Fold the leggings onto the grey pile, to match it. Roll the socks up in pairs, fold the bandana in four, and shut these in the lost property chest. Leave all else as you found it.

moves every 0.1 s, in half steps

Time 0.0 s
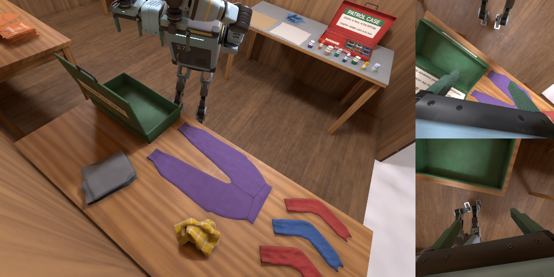C554 R406646524499600500402499519110e367597590 L472635482500600500598500481110e545600495

hold
B500501500
B501502499
B503505498
B505508497
B506510496
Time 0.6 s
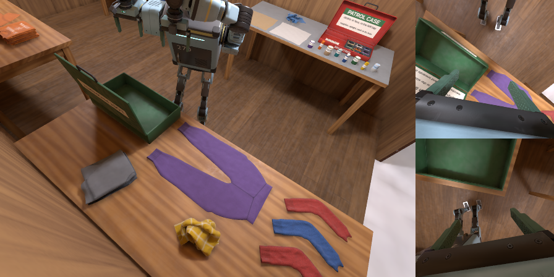C554 R407646523499600500402499520110e369597589 L472635481500600500598500480110e546600493

B508512495
B509515494
B510517493
B512519492
B513521491
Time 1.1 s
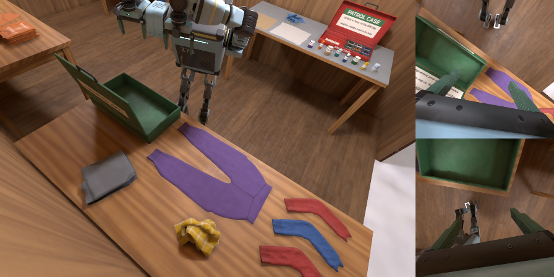C554 R413646519499600500402499522110e376597586 L477635475500600500598500478110e551600486

B514524490
B516526489
B517527488
B518529488
B519531487
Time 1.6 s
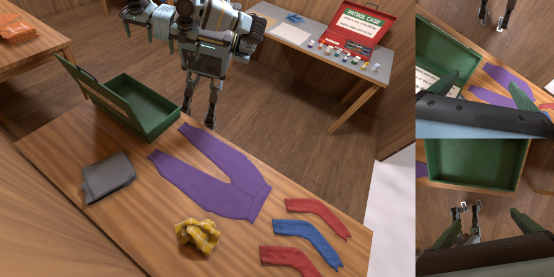C554 R422646511499600500403499526110e388597580 L485635465500600500597500474110e559600472

B520532486
B521534486
B522535486
B522536485
B523537484
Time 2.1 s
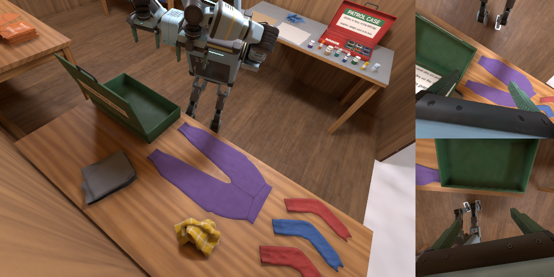C554 R434646500499600500405499531110e404597571 L494635450500600500595500469110e568600454

B524539484
B524539484
B524540483
B525540483
B525540483
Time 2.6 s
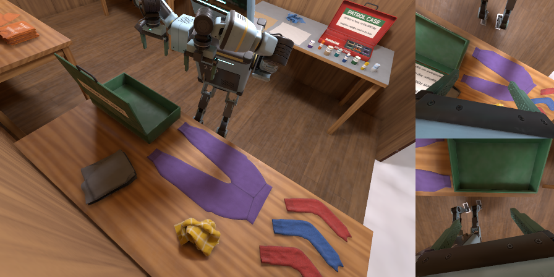C554 R447646487499600500407499537110e421597559 L503635434500600500593500463110e578600433

B525540483
B525540483
B525540483
B525540483
B524540484
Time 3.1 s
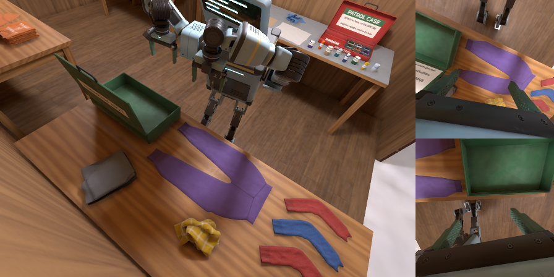C554 R459646473499600500410499543110e438597546 L512635416500600500590500457110e586600410

B524539484
B524538484
B523537484
B522536485
B521535486
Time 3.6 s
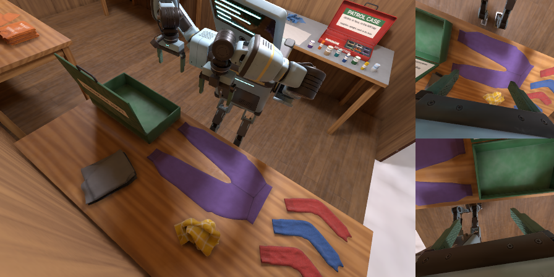C554 R470646458499600500412499548110e453597533 L519635399500600500588500452110e593600389

B521534486
B520533486
B519531487
B518529488
B517527489
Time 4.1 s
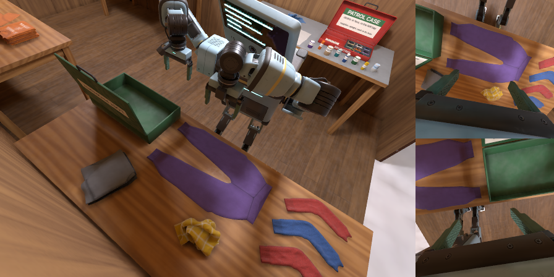C554 R478646446499600500415499552110e465597522 L525635384500600500585501448110e598600370

B515525489
B514523490
B513521491
B512519492
B510517493
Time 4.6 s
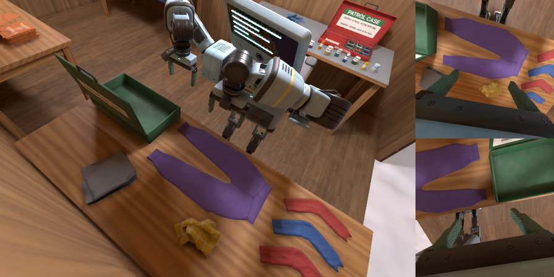C554 R484646437499600500417499555110e473597513 L528635373500600500583501445110e600600357

B509515494
B507512495
B506510496
B504507497
B503505498
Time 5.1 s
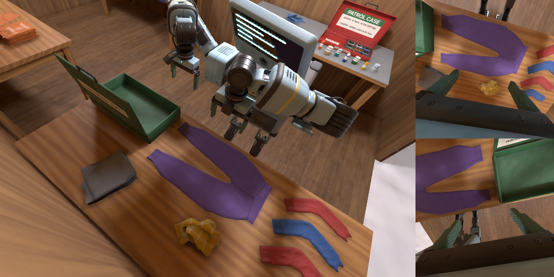C554 R486646432499600500418499557110e477597509 L529635368500600500582501443110e602600350

hold
hold
hold
B499501500
B496507500
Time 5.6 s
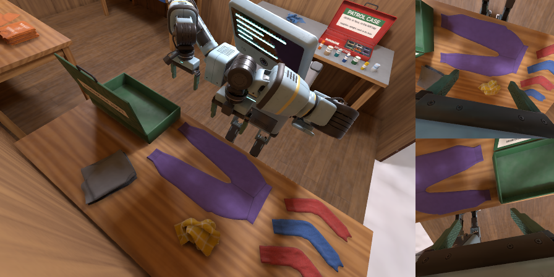C554 R486646432499600500418499557110e477597508 L529635368500600500582500443110e602600350

B491515499
B486523499
B483527498
B482529498
B484526499
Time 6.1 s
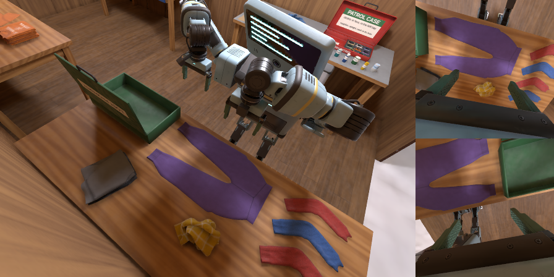C554 R500646432499600500418499557110e491597508 L543635367499600500582501443110e615600349

B488520499
B493511499
hold
hold
hold
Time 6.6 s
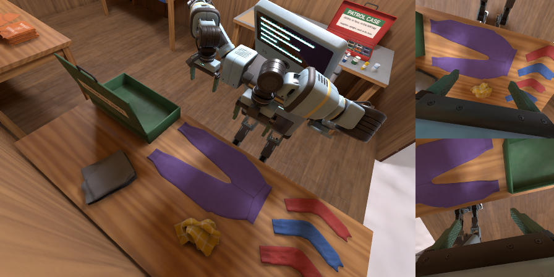C554 R507646432499600500418499558110e498597508 L549635367499600500582501442110e622600349

hold
hold
hold
hold
hold
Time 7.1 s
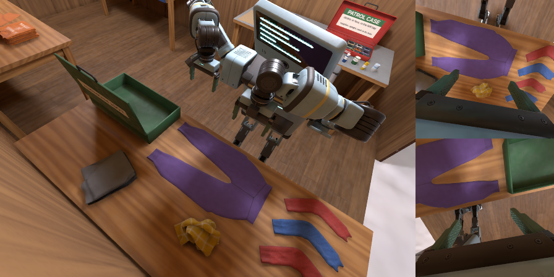C554 R507646432499600500418499558110e498597508 L549635367500600500582500443110e621600349

R497522497500486500494 L523526496500486500494
R494542495500470500487 L546554494500470500487
R493552493500464500500 L556566490500464500500
R493550493500464500495 L552564491500464500494
R493550496500466500500 L549562494501466499500
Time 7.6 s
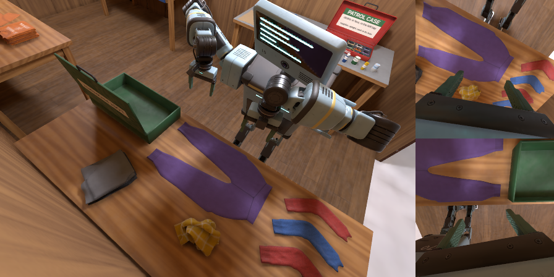C554 R505656431499600500407499537092e493602507 L559647366499600500593501464091e632603342

R494550497499466499493 L548560496501466499494e541526467
R494550497500464500500 L546560494500466500500e540528469
R494550497500464500494 L545560496500464500494
R496548499500466500500 L542558496500464500500
R496548502500466500494 L539558496500466500493
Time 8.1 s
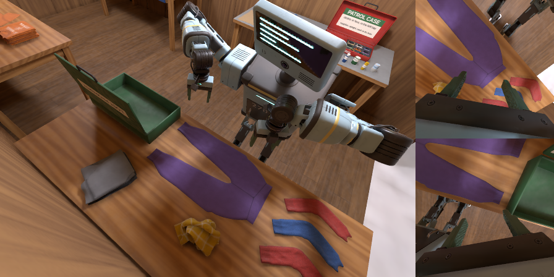C554 R503669430500600500400500505079e487609505 L572664364499600500600501496079e643609335

R496548502500464500500 L537558499501466499500
R496548502499464499493 L535558500501464499494e525508491
R496548502499466499500 L531556499500464500500
R496548502499466501494 L530554500500466500494
R499548501499466501500 L527556501500466500500
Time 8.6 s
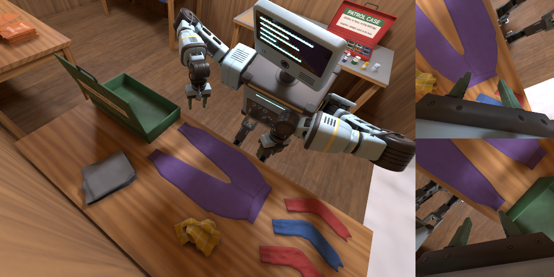C554 R502683430500600500404500472060e482616504 L581679364500600500596500528060e650612332

R499548501500466500495 L524556501500466500495
R497548503500468500500 L521554504500468500500e504510496
R497546506500470500495 L520552505500470500495e504508496
R499546507500472500500 L519552504499472499500e501510493
R500546508500472500496 L519552504500472500496e496518493
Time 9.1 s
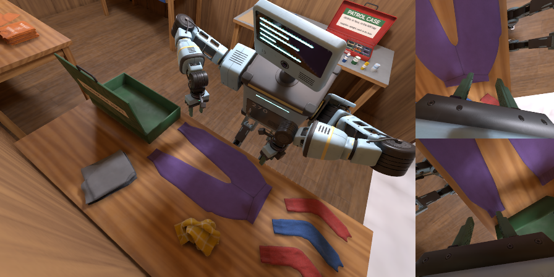C554 R502695431500600500416500445050e479622503 L586694365500600500584500555050e651615330

R503546508500472500500 L519552504500472500500e496516493
R503544511500472500495 L516550504500472500495e496514493
R503546511499474501500 L513550504500474500500
R503546514499474501495 L513550504500474500495
R503544514499472499500 L511548505500472500500
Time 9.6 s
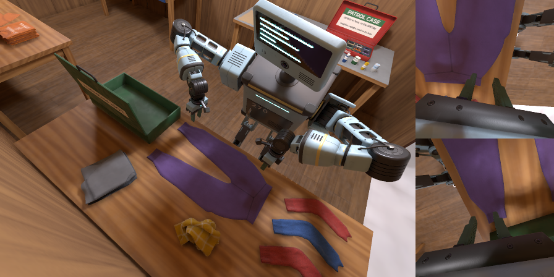C554 R502708434500600500433500426036e477628503 L590707366500600500567500574036e649620328

R503540511499474499500 L509544505500474500500
R502526507500484500500 L504528504500484500500
L501510501500494500500
hold
hold
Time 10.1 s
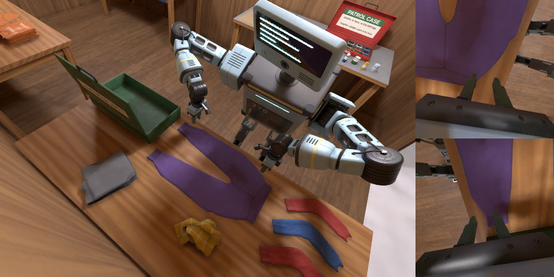C554 R503714436500600500443500418036e476631503 L592714367500600500557500582036e647624327

R499526499 L496526493e489510498
R498550496 L490550488
R498554496 L491556486
R498544496 L494546489
R500536500 L498534496
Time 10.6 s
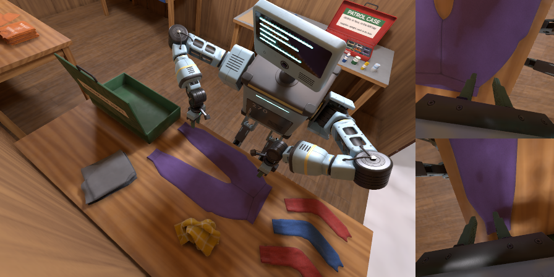C554 R502724435500600500443500418036e474631496 L590724364500600501557499582036e643630325

R501528501 L500528500
R500520500 L499522501
R499516499 L500516500
L500508500
hold
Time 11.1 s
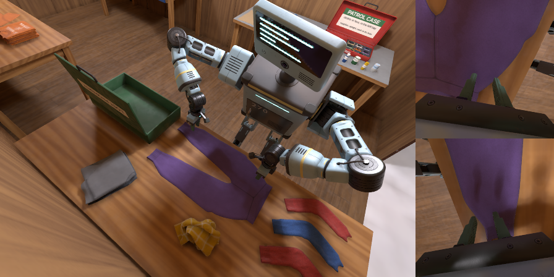C554 R502729435500600500443500418036e473632493 L590729364500600500557500582036e642633324

R501500501 L500500500
hold
hold
R500502500 L500502500
R500504500 L500504500
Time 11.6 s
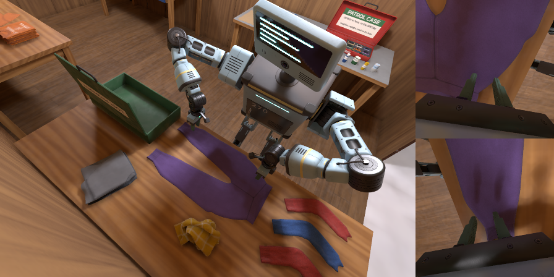C554 R502730435500600500443500418036e473633493 L590730364500600500557500582036e642634324

R499504499 L500506500
R499504499
R500506500 L500504500
L500506500
R500504500 L500506500
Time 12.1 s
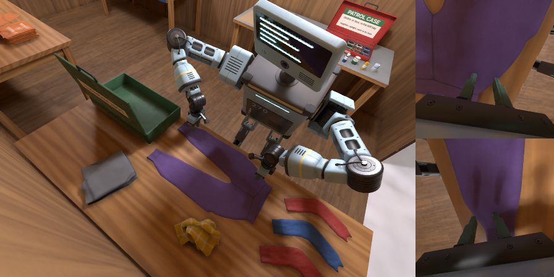C554 R502731435500600500443500418036e472633492 L590731364500600500557500582036e641635324

R500506500 L500504500
R500506500 L500504500
R500504500 L500506500
R500502500
hold
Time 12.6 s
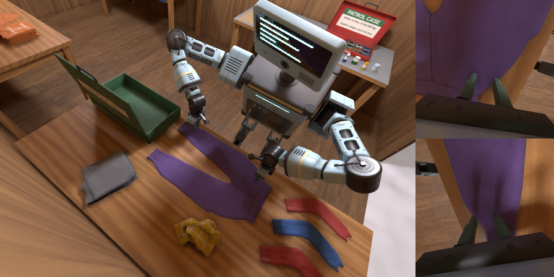C554 R502732435500600500443500418036e472633491 L590732364500600500557500582036e641636324

hold
R500502500
R500504500 L500502500
R500504500 L500504500
R500504500 L500506500
R500504500 L500506500
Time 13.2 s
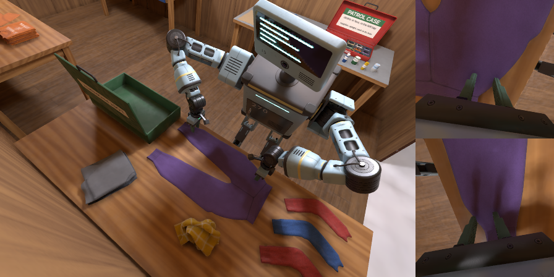C554 R502733435500600500443500418036e472634491 L590733364500600500557500582036e640636324

R500506500 L500506500
R500506500 L500504500
R500504500 L500504500
R500504500 L500506500
R500504500 L500506500
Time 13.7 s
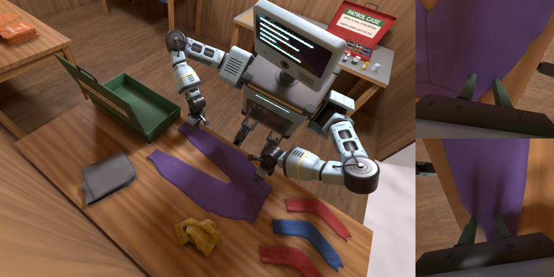C554 R502734435500600500443500418036e472634490 L590734364500600500557500582036e640637324

R500506500 L500506500
R500506500 L500506500
R500504500 L500506500
R500504500
R500506500
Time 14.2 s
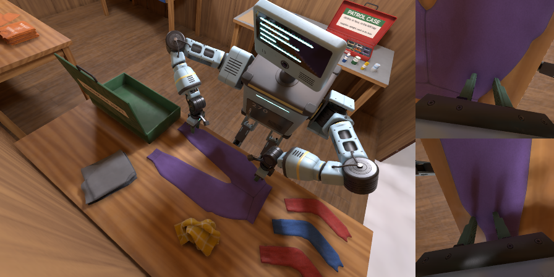C554 R502736435500600500443500418036e471634489 L590735364500600500557500582036e640638324

R500506500
R500506500
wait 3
R500504500501500499495 L500504500500500500495
hold
hold
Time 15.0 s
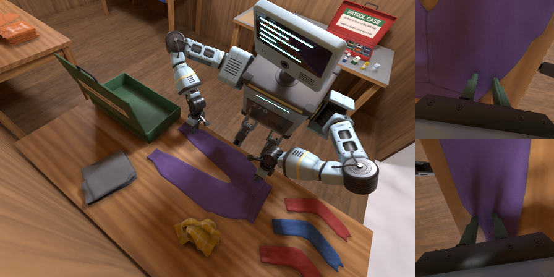C554 R502736435500600500443500418031e471634489 L590735364499600500557500582032e640638324

R500504500500500500500 L501506501501500499497
R500504500500500500495 L500506500501500499495
hold
R500506503501500499497 L501504501500500500497
hold
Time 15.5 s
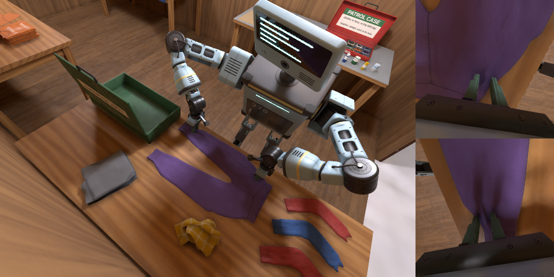C554 R502736435499600500443499418024e471634489 L590735364499600500557501582024e640638324

R500504503501500499497 L503506500499500499497
hold
L501504501501500499497
hold
R501506501500500500495 L501506499501500499496
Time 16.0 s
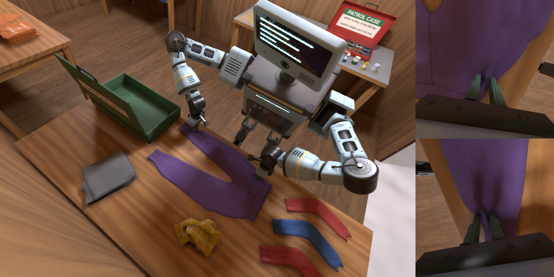C554 R502736435500600500443499418017e471634489 L590735364500600500557500582016e640638324

hold
R500504503501502499497
hold
R500506503501500499496 L501504501500500500495
hold
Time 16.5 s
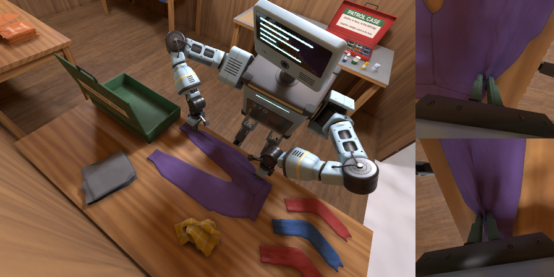C554 R502736435500600499443499418011e471635489 L590735364499600500557500582011e640638324

hold
hold
R500504503501500501497 L501506499501500499496
R500504503501500501504
R500506500
R500506500501500499500
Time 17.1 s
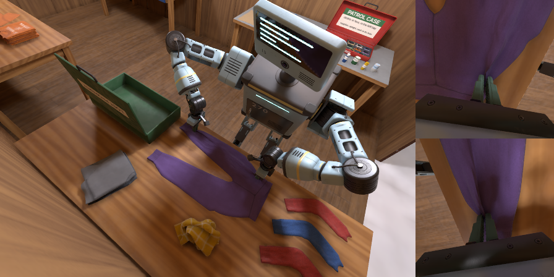C554 R502736435499600500443499418006e471634488 L590735364500600500558500582007e640638324

R499504501501500499490
hold
hold
L501504501
R500506500
L501506499
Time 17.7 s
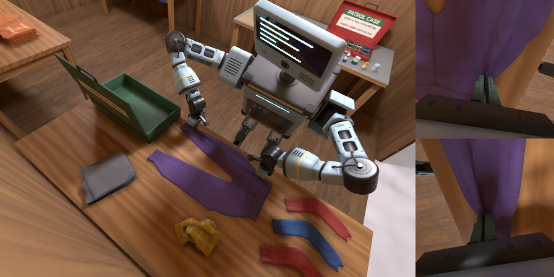C554 R502736435499600500443500418003e471634488 L590735364500600500557500582007e640638324

hold
R499504501
hold
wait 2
R500506500
hold
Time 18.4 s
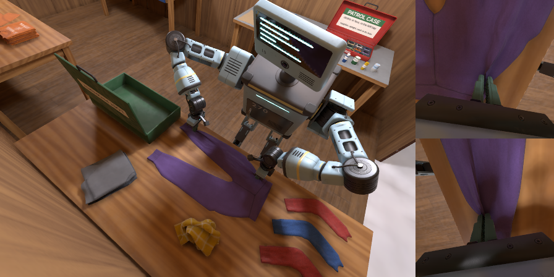C554 R502736435499600500443500418003e471634488 L590735364500600500558500582006e640638324

hold
R499504501
hold
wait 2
R500506500
hold
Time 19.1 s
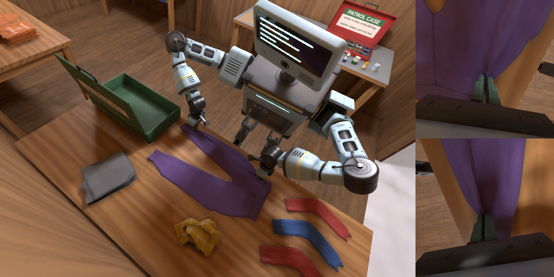C554 R502736435499600500443500418003e471634488 L590735364500600500558500582006e640638324

hold
hold
R500504503
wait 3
R500506500
hold
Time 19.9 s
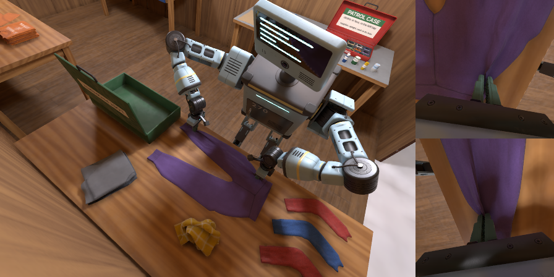C554 R502736435499600500443500418003e471634488 L590735364500600500558500582006e640638324

hold
hold
R499504501
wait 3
R500506500
hold
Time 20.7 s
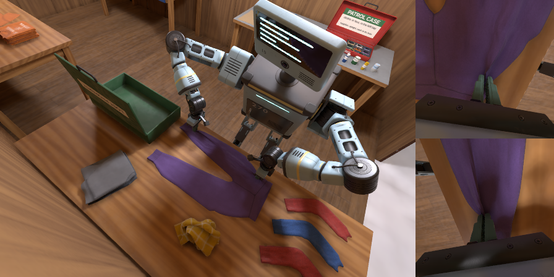C554 R502736435499600500443500418003e471634488 L590735364500600500558500582006e640638324

hold
R499504501
hold
hold
R500506500
hold
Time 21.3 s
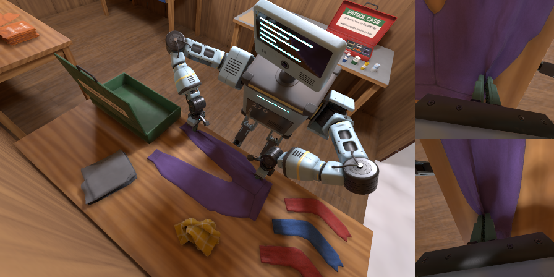C554 R502736435499600500443500418003e471634488 L590735364500600500557500582006e640638324

hold
R499504501
hold
hold
R500506500
hold
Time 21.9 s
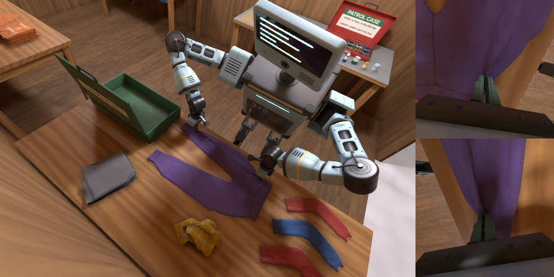C554 R502736435500600500443500418003e471634488 L590735364500600500557500582006e640638324

hold
R499504501
hold
hold
R500506500
hold
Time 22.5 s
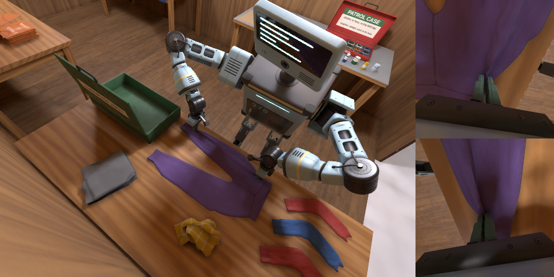C554 R502736435499600500443500418003e471634488 L590735364500600500558500582006e640638324

hold
hold
R497486500501500499500 L501488499501498496500
R497468497501502496500 L500472497505498494500
R494458492503502497500 L496464493505500494500
R491456489506500497500 L494464489507500496500
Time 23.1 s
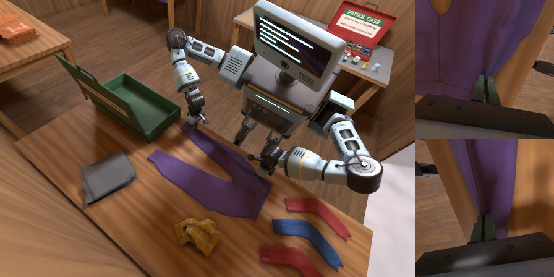C554 R502730434501600501442502418003e472632491 L589730364503600503557496582006e642635324

R487458482 L490464485508500494495
R482460478503500497500 L488466481508500494500
R479464472504500498500 L484468479507500496500
R476466470506500497500 L484472476505500494500
R473468464 L482474472505500494500
